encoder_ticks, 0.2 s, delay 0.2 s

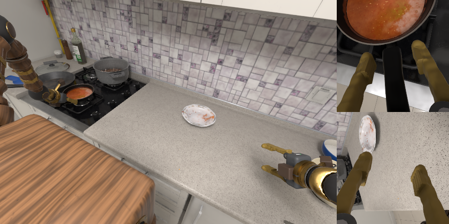R joints 167 44 -24 114 49 -26 -32, 472 -398 196, 65 45 -61, -50 -35 -79, 60. L joints 138 34 -37 111 141 -31 21, 425 593 66, 62 29 -73, 42 -91 0, 55. Torso joints 452. Camera 36 -207 624, 70 31 -64, 46 -89 7
3952,2551,1770,3343,2602,1748,1684,60,3623,2436,1632,3307,3649,1700,2284,55,452

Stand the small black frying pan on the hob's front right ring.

3953,2551,1769,3343,2602,1748,1683,60,3767,2399,1570,3374,3594,1760,2304,59,452
